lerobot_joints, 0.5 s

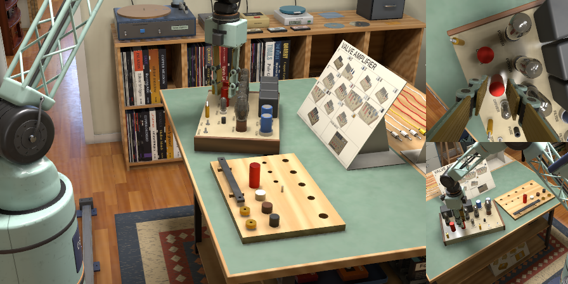R joints -36 35 98 0 46 -10, 661 463 114, 0 0 -100, 72 -70 0, 39. Torso joints 32. Camera 233 -1270 809, 19 87 -45, 98 -22 0
{"j1.pos": -36.3, "j2.pos": 35.2, "j3.pos": 98.4, "j4.pos": 0.0, "j5.pos": 46.4, "j6.pos": -9.7, "grip.pos": 22, "t1.pos": 32.3}

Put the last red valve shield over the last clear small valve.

{"j1.pos": -35.6, "j2.pos": 31.2, "j3.pos": 96.2, "j4.pos": 0.0, "j5.pos": 52.7, "j6.pos": -10.4, "grip.pos": 22, "t1.pos": 32.3}
